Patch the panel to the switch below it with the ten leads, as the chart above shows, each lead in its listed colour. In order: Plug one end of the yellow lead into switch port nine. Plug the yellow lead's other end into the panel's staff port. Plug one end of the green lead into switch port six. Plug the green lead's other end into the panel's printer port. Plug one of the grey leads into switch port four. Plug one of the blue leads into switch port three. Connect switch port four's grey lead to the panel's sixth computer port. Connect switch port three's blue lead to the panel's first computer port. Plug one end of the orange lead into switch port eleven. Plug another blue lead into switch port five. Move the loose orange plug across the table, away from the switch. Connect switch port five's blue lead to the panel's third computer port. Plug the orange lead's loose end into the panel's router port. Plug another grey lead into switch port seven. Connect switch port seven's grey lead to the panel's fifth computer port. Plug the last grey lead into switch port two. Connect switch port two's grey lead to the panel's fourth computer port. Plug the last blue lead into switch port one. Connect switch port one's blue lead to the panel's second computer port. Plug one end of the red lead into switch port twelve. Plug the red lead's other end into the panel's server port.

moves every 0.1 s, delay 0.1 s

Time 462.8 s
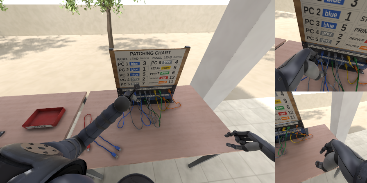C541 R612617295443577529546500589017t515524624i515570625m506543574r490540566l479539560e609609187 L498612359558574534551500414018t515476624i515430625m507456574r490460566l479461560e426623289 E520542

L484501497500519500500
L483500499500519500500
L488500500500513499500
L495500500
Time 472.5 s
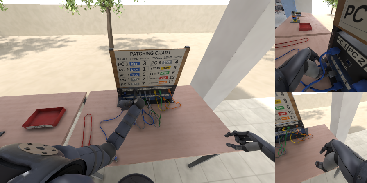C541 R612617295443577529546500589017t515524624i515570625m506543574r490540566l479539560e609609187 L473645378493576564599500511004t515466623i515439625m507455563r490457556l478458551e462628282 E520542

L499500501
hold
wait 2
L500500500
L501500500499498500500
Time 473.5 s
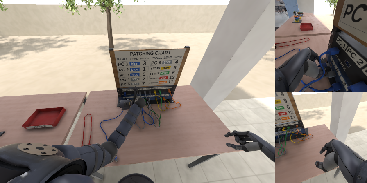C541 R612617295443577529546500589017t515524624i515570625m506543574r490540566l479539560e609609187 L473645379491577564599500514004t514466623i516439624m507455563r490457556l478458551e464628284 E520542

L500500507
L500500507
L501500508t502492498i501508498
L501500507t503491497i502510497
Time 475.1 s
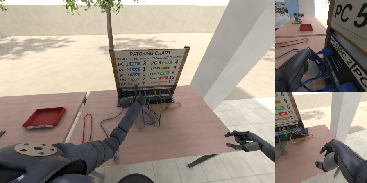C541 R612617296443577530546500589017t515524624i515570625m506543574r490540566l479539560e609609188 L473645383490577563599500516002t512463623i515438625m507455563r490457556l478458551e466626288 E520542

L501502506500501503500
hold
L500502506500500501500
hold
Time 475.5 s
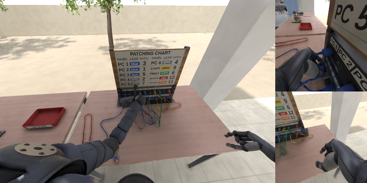C541 R612617296443577530546500589017t515524624i515570625m506543574r490540566l479539560e609609188 L473645384491577563599500515002t511463623i515438625m507455563r490457556l478458551e466626289 E520542

hold
L501503503t505487496i503517494r500500501
L501503501t505495499i502510497m500502503r500502503l501502503
Lt503504501i500501499m499500506r500501505l501502506
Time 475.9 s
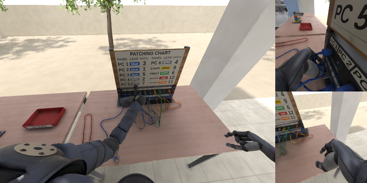C541 R612617296443577530546500589017t515524624i515570625m506543574r490540566l479539560e609609188 L473645383490577563599500515002t512463623i515438625m507455563r490457556l478458551e466626288 E520542

L501502500500501500500t503507501i500498500m499501507r500501505l501502507
L501503491501503500500t503507501i499498500r500501504
L501503481501504500500t502507501m500500502r500500502l500501503e488510482
L501501484501503500500m500500502r500500502
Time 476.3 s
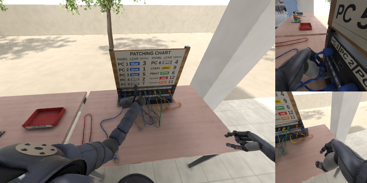C541 R612617295443577529546500589017t515524624i515570625m506543574r490540566l479539560e609609187 L473645381492576564599500513006t515467623i515436625m506457570r490459562l479460558e465627285 E520542

Lm500500502r500500502
Lt500502501i500501500m500500502r500500502
L500501501m500500502
Lm500500502r500501501
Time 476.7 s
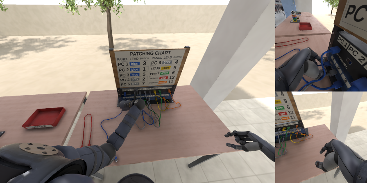C541 R612617295443577529546500589017t515524624i515570625m506543574r490540566l479539560e609609187 L474646377493576565599500510012t516472624i515435625m506457572r490459565l478461559e462629282 E520542

Lt500500501r500501501
L499501500t500499500m500499502
hold
Lt500499499
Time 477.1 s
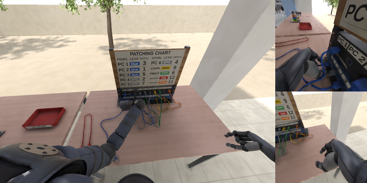C541 R612617295443577529546500589017t515524624i515570625m506543574r490540566l479539560e609609187 L474646377493576565599500511011t515472625i515435625m506457574r490460566l478461559e462629282 E520542

hold
Lt499499500
hold
L499500500t499495500i500505500
L498500500t500494500
L498500501t500494500i501505500
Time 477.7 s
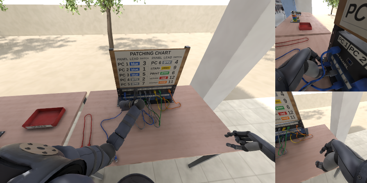C541 R612617295443577529546500589017t515524624i515570625m506543574r490540566l479539560e609609187 L473646377493576565599500511006t515468625i515438626m506456575r490460566l478461559e462629282 E520542

Lt501495500i501506500
Lt501495500i501505500
Lt501500500i501506500
Lt501489496i501511496m500500499r500500499
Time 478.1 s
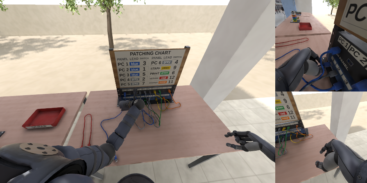C541 R612617295443577529546500589017t515524624i515570625m506543574r490540566l479539560e609609187 L473646377493576565599500511000t514464625i516442626m506456575r490460566l478461559e462629282 E520542

Lt502479492i503521491m500500497r500500497l501499498
L500500503t504471488i505527487
L501499505t503479493i504519492m500500497r500500497l501499497
L502499509t504478492i504521491m500500497r500500497
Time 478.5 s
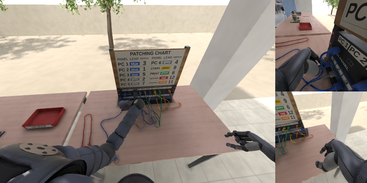C541 R612617295443577529546500589017t515524624i515570625m506543574r490540566l479539560e609609187 L473646378493576565599500511000t514461624i516444626m506456572r490460563l479460557e462629282 E520542

L503499513t505477490i505524489m500500497l500500498
L503499516t505475489i505527487m500500497r500500497l500500498
L503499519m500500497l500500498
L503499520m500500497r500499497l500499498
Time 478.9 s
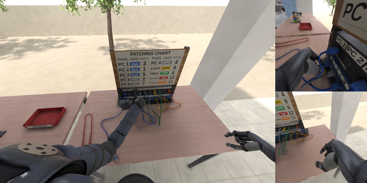C541 R612617296443576530546500589017t515524624i515570625m506543574r490540566l479539560e609609189 L473646380492577564599500512000t512458624i516442626m506456568r490460560l479460555e463628286 E520542

Lm500500497l500499498
R501502505
L502500519m500500497r500499498l500499498
hold
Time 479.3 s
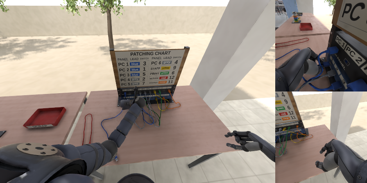C541 R612617296443576530546500589017t515524624i515570625m506543574r490540566l479539560e609609189 L474646381492577563599500513000t511457623i515441626m506456565r490459558l478459552e464627287 E520542

L503499518
R499502506 L505498515m500499499r500498499
L506500515
L504502515
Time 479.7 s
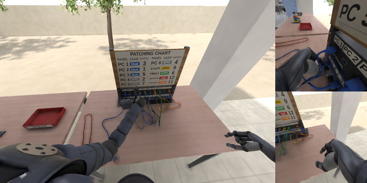C541 R612617296443577530546500589017t515524624i515570625m506543574r490540566l479539560e609609188 L474645380492577564599500513000t513458623i516441626m507455563r490458556l478458551e465627286 E520542

L503502517
L502501518
R501502506 L502501519
hold
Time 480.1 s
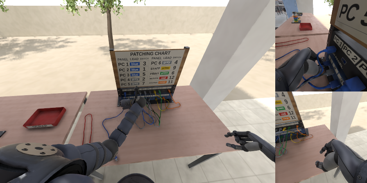C541 R612617296443576530546500589017t515524624i515570625m506543574r490540566l479539560e609609189 L475646382491577564599500513000t513458623i515441626m507455563r490457556l478458551e465627288 E520542

hold
hold
L500501508t505481491i505526488m500501501r499500501
L499500499t503495497i502512495m500501504r499501502l500500502
L499498496t502512500i500495498m500501508r500502505l501503505
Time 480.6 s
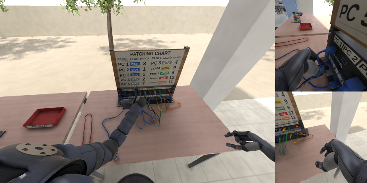C541 R612617296443576530546500589017t515524624i515570625m506543574r490540566l479539560e609609189 L475645381492576564599500512000t513458624i516441626m507455563r490457556l478458551e465627286 E520542

L501492493t501516501i499489500m500501509r500502509l501503507
L503480484t500517501i499487500
L503473478500501500500t500514501i499491501m500501503r500501505l500500504e496504492
L501476481500507500500t501509500i500497500m500500502
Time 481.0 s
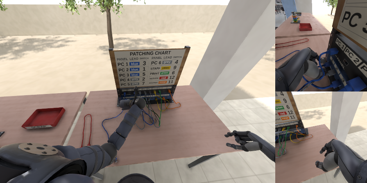C541 R612617295443577529546500589017t515524624i515570625m506543574r490540566l479539560e609609187 L475641376493576565599500511014t514473624i515433625m507456573r490459564l479461558e464629281 E520542

L498482486500513501500i500501500
L497487489500517500500i500501500
L497489491500518500500t502499500
L498491492500519500500t501498500
